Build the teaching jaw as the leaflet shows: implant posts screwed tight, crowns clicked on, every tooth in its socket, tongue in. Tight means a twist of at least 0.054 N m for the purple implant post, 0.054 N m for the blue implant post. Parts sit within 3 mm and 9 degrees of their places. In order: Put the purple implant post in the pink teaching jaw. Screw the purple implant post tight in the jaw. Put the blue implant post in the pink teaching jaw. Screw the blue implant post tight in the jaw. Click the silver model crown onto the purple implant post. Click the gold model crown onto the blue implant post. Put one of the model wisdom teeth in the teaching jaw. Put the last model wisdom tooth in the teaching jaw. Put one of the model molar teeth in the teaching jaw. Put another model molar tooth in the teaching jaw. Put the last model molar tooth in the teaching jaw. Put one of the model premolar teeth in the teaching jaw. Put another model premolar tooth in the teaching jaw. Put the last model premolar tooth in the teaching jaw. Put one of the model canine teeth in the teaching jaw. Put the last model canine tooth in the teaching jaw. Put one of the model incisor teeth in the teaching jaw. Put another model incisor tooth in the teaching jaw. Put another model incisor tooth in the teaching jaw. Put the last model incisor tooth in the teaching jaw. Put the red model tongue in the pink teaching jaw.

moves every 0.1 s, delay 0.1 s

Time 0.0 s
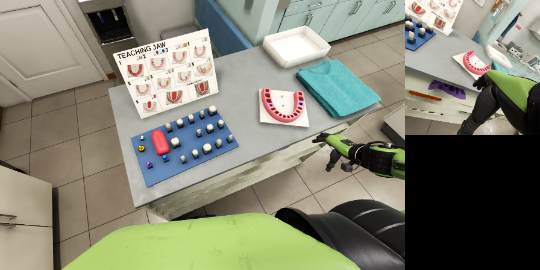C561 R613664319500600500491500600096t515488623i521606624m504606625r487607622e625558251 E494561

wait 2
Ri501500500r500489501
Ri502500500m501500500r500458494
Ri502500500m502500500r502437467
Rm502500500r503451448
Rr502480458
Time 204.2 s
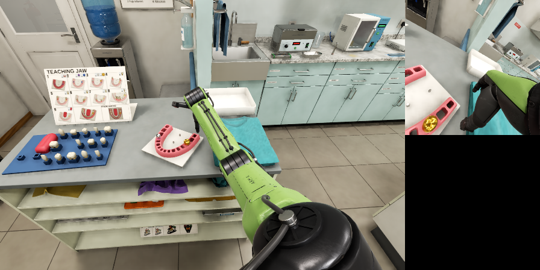C542 R500634420500600500527500596047t515505624i515589626m506543574r490541566e525604331 E458542

R550499521503517503500t500511500i500489500
R541500516502513502500t500503500i500489500
R524500508501508501500t500502500i500495500
R508499502i500496500
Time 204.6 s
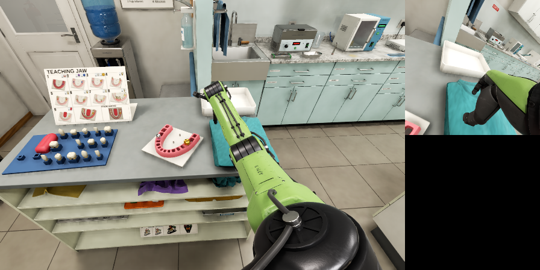C542 R522634430496600502552500585030t515516625i515578626m506543574r490541566e532595337 E458542

Rt500498500i500499500
Rt500503499i500494499m500500499r500500499
Rt501500500i500499500m500501500r501500500
Rt500505500i500496500m500500499r500500499
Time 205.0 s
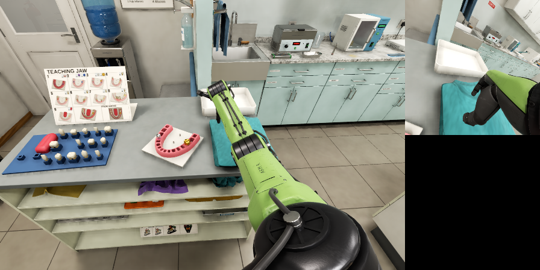C542 R523634430496600503553499585028t515517624i515576625m506543574r490541566e533595337 E458542

Rt500501500i500501500m500500501r500499500 B501500503
B504500512
Rt500499500r500500501 B508500525
R497500501t500499500 B512500540
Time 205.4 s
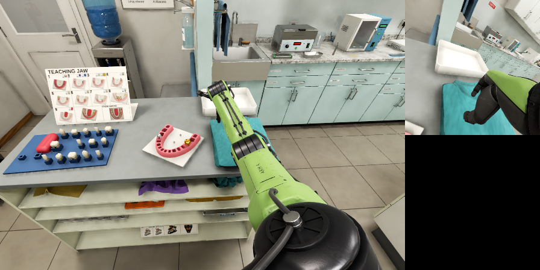C542 R523634430496600503553499585025t515519624i515575625m506543574r490540566e530595338 E458542

R496501501 B516501554
B519501565
R498500499 B522502574
R498499499501500500500 B524502582
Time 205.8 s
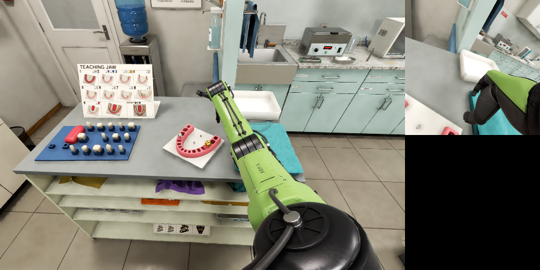C542 R522634430496600503553500585026t515519624i515575625m506543575r490540566e528595338 E458542

B526503587
B526503588
B526503586
B525503581
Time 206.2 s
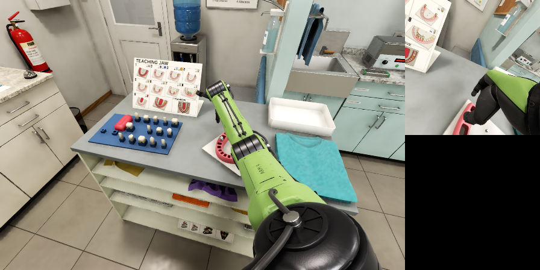C542 R522634430496600504553499585026t515518624i515575625m506543575r490540566e532596336 E458542

B524503575
B521503566
B518502556
R501499499 B514502543
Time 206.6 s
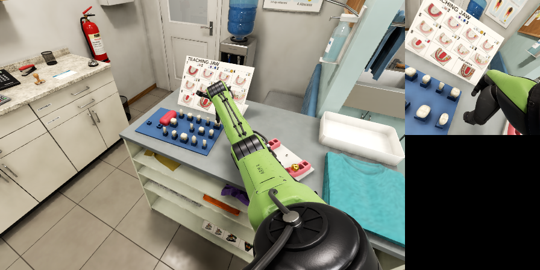C542 R522634430496600504553499585026t515518624i515575625m506543575r490540566e530596337 E458542

R502499499500500500500 B510502529
R503499499 B505502515
R503499500500500500500
hold
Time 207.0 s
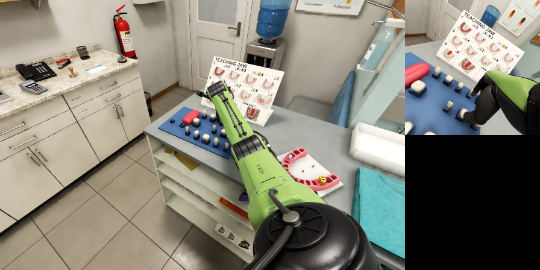C542 R523634430496600504553499585026t515518624i515575625m506543575r490540566e533596336 E458542

hold
R499500500
hold
hold
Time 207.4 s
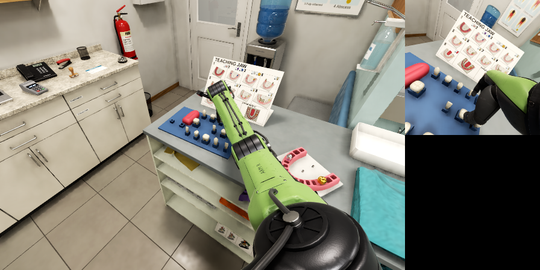C542 R523634430496600504553499585026t515518624i515575625m506543575r490540566e533596336 E458542

hold
R507517498500500499500 B500500500
R512534498
R510540498500501500500
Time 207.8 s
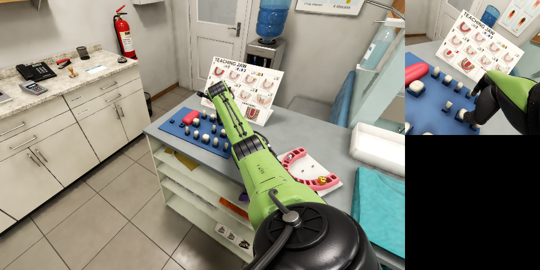C542 R525639430497600503553499585026t515518624i515575625m506543575r490540566e534598335 E458542

R505536499
R502528499501500501500
R500518499501500501500
R500509499501500501500
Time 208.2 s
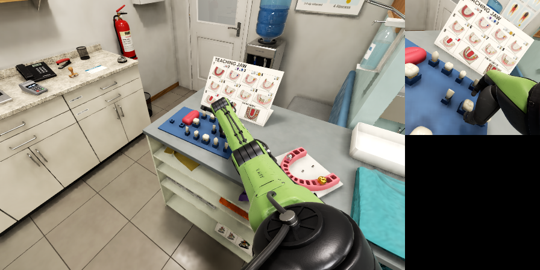C542 R527653429496600504553499585026t515518624i515575625m506543575r490540566e533600334 E458542

R500503500
hold
hold
hold
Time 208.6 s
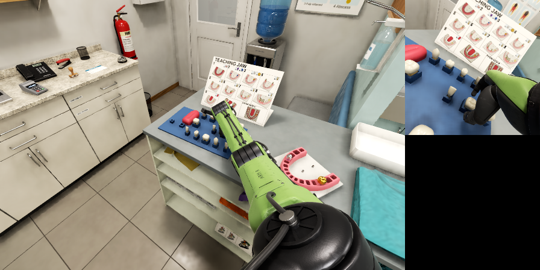C542 R527654429495600505553499585026t515518624i515575625m506543575r490540566e533600334 E458542

Rt500505500i500496500
hold
Rt500505500i500496500
Rt500504500i500496500
Rt500504500i499496500
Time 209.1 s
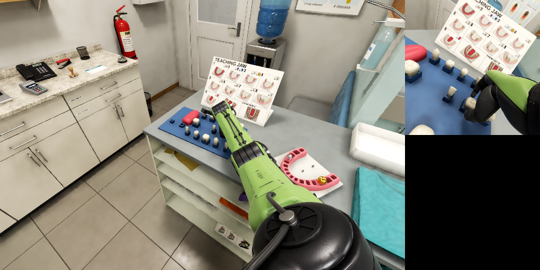C542 R527654429495600505553499585018t515524624i515571625m506543575r490540566e533600334 E458542

Rt500504500i499496500
Rt500504500i500496500
Rt500504500i500495500
Rt500504500i500495500
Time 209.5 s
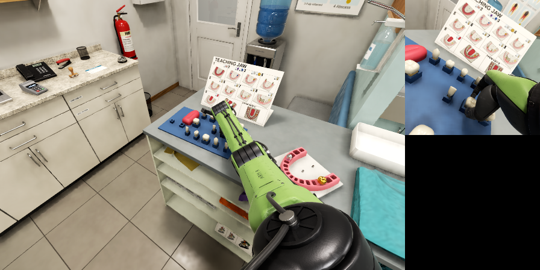C542 R527654429495600505553499585012t515528625i515567626m506543575r490540566e533600334 E458542

Rt500503499i500497499m500500499r500500499
Rt500504499i501496499m500500497r500500497
Rt500506499i501494499
R500498500m500500497r500500497
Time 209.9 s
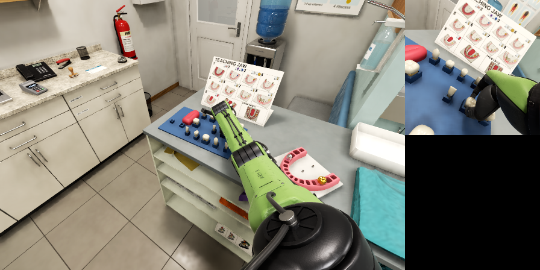C542 R527654429495600505553499585011t515528624i515566625m506543573r490540564e533600334 E458542

R500494499m500500497r500500497
R500491500500500499500
R500490500499500499500
R499490500
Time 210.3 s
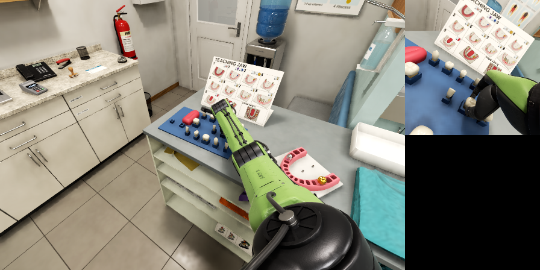C542 R527652429496600504553499585011t515529625i515565626m506544569r490540561e533600334 E458542

R499490500
R500486500499500499500
R500478500499500498500
R500471500
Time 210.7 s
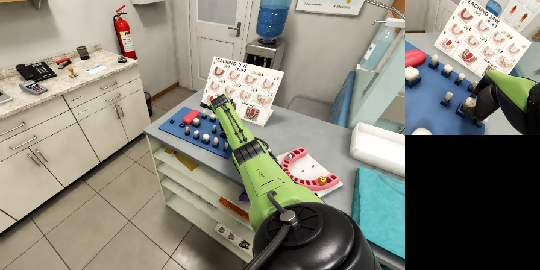C542 R527645429498600503553499585011t515529625i515565626m506543569r490540561e534598335 E458542

R500465500499500498500
R499471499
R499486499
R500497500
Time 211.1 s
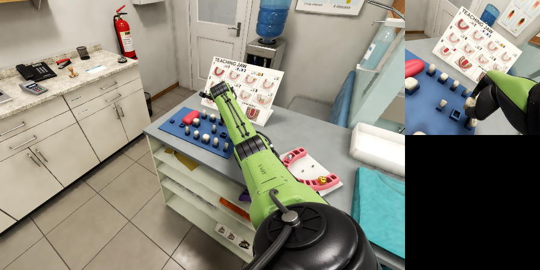C542 R527634429499600502553499585011t515529625i515565626m506543569r490540561e535596336 E458542

hold
hold
R516500492498513502500
R533500485496526505500
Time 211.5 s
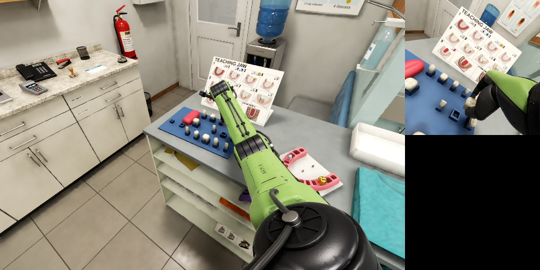C542 R529634428498600501559500580011t515529625i515565626m506543569r490540561e536596336 E458542

R542500480495534505500
R544500477495537504500
R544500475496538502500
R543500474497538500500
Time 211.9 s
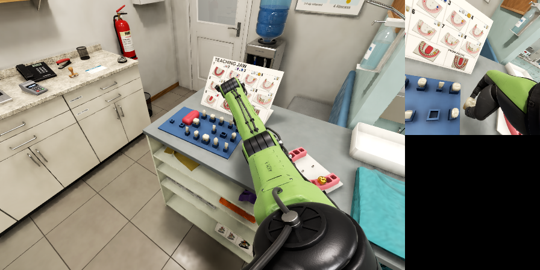C542 R545634420492600498589509545011t515529625i515565626m506543569r490540561e540593337 E458542

R542500472498539499500t501506499m500500499r500501499
R541500471498538497500
R540499470498538495500
R539500470499537494500
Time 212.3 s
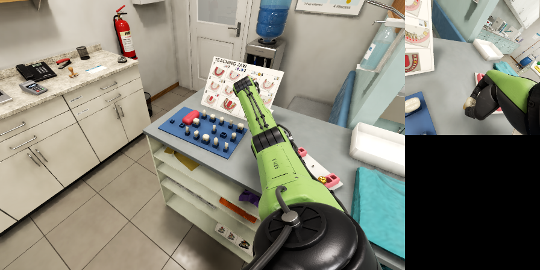C542 R565634407494600500598506482011t515529625i515566626m506544569r490541560e547589337 E458542

R533500472499533493500
R526500476499527494500
R515499486499515496500
R505499494500505498500
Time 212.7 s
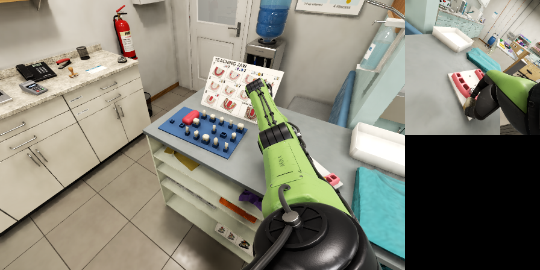C542 R577634398502600501584499446011t515529625i515566626m506543568r490541560e550586338 E458542

R500500498
hold
hold
hold
B504500505
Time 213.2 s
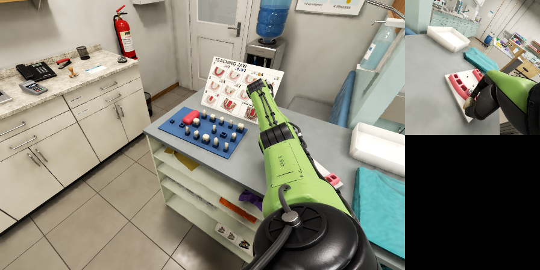C542 R577634398503600501584498446011t515529625i515566626m506543568r490541560e550586337 E458542

B516500519
R497500501 B531501537
B543502550
B547502554
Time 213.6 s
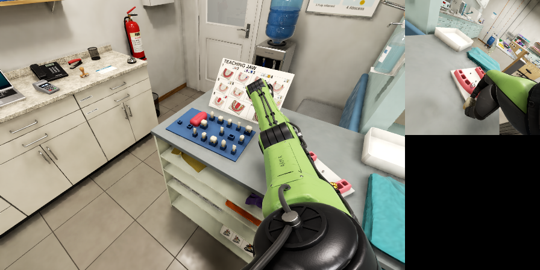C542 R576634399502600501584499446011t515529625i515566626m506543568r490541560e544586342 E458542

B543502548
R501498497500500500500 B532501536
R504497495 B516500517
R506498496 B505500499
